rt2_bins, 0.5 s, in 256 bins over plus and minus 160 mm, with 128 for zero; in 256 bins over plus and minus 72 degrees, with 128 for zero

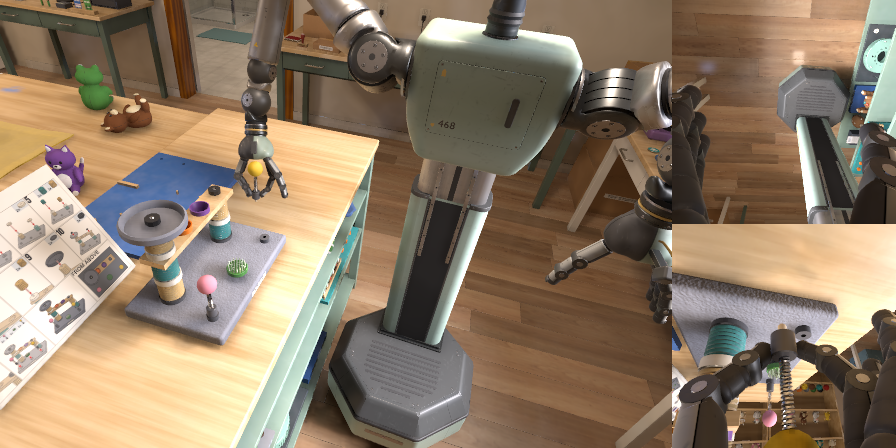R 164 -502 962, 45 18 -87, -38 93 -1, 16, tips 0 -18 144, 23 78 145, 0 16 146, -23 78 145. L 415 251 1150, 0 0 -100, 0 -100 0, 126, tips 0 76 145, 23 -74 147, 0 -74 147, -23 -74 147. Base. Camera 980 -34 1611, -75 -22 -63, -33 94 7

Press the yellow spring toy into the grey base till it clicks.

0 188 181 109 128 128 158 253 128 128 128 128 128 128 128 128 128 128 128 128 128 128 128 128 128 128 0 128 128 128 128 128 128 128 128 128 128 128 128 128 128 128
